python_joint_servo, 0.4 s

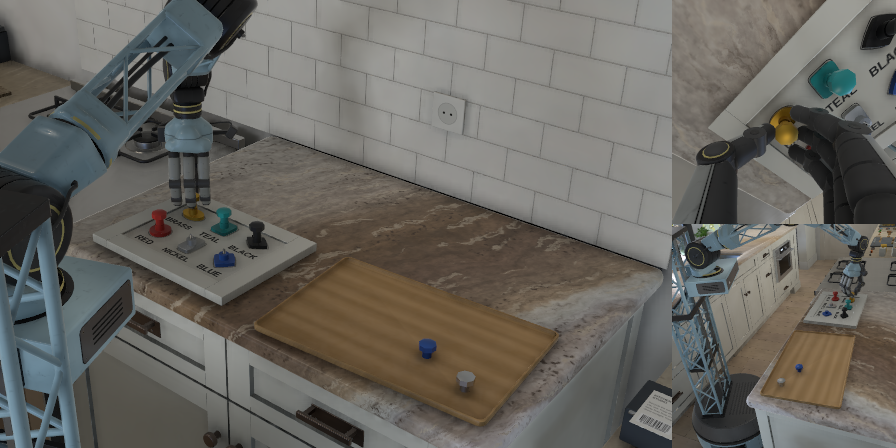R joints 16 66 43 77 -47 61 -165, 833 100 986, -9 -4 -100, -93 -36 10, 27, tips 0 -23 176, 30 16 176, 0 27 178, -30 18 176. Torso joints 680. Camera -863 -718 1913, 85 25 -47, 29 -96 2
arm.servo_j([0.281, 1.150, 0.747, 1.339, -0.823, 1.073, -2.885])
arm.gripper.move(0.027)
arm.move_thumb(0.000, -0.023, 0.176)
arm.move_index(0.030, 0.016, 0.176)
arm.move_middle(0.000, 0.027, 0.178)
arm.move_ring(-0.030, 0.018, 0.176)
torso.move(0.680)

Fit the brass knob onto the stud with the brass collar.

arm.servo_j([0.292, 1.134, 0.738, 1.370, -0.816, 1.021, -2.807])
arm.gripper.move(0.012)
arm.move_thumb(0.000, -0.016, 0.174)
arm.move_index(0.030, 0.017, 0.176)
arm.move_middle(0.000, 0.014, 0.174)
arm.move_ring(-0.030, 0.017, 0.176)
